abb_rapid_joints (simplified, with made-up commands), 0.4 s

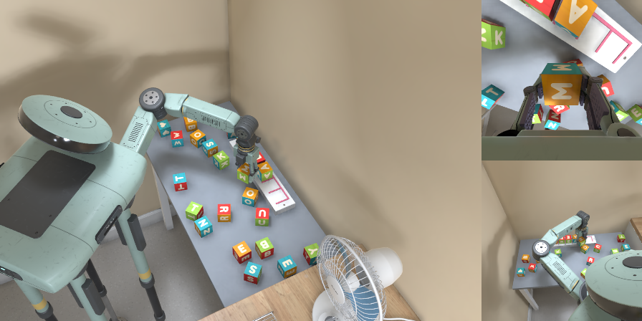R joints -10 108 88 103 71 88 -82, 582 -337 132, -1 0 -100, -19 -98 0, 50. Torso joints 607. Camera -559 -819 1620, 60 27 -75, 39 -92 -1
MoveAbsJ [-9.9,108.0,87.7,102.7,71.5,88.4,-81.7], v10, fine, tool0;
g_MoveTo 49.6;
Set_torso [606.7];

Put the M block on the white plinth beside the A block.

MoveAbsJ [0.0,109.7,93.9,87.8,70.2,86.9,-116.3], v200, fine, tool0;
g_MoveTo 39.9;
